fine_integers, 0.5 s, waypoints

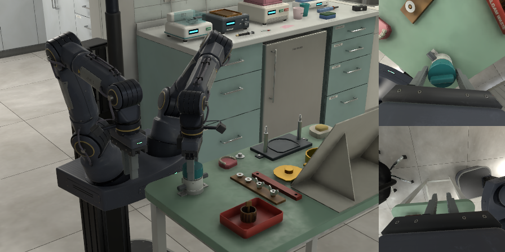R 411 -347 1027, 1 0 -100, -98 20 -1, 23. L 410 -97 929, 0 0 -100, 54 -84 0, 69. Camera 1432 -1236 1742, -62 68 -40, 74 67 -1
41061,-34702,102655,-19773,24327,-79,2273,41001,-9653,92934,-30128,-8830,-52,6859

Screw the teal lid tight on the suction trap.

41046,-34715,102657,-19772,24325,-86,2273,41001,-9713,92982,-21266,-23152,5,6858
